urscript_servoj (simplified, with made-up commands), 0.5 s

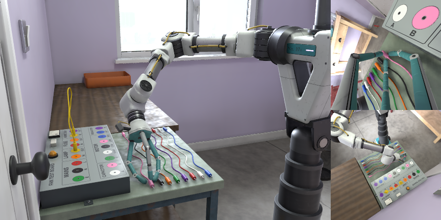R joints 95 50 -114 104 135 -34 111, 558 -48 16, 1 77 -64, -1 -64 -77, 20, tips 0 -17 199, 14 8 199, -15 8 200. Torso joints 311. Base. Camera 767 720 474, -31 -91 -29, -95 32 -1
servoj([1.6558, 0.8654, -1.9826, 1.8085, 2.3593, -0.5878, 1.9416])
rq_move(226)
set_thumb([0.000, -0.017, 0.199])
set_index([0.014, 0.008, 0.199])
set_middle([-0.015, 0.008, 0.200])
set_torso([0.311])
set_base([0.000, 0.000, 0.0000])

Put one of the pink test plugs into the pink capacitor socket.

servoj([1.6423, 0.8626, -1.9767, 1.7983, 2.3614, -0.5897, 1.9320])
rq_move(224)
set_thumb([0.000, -0.016, 0.199])
set_index([0.015, 0.009, 0.200])
set_middle([-0.015, 0.010, 0.199])
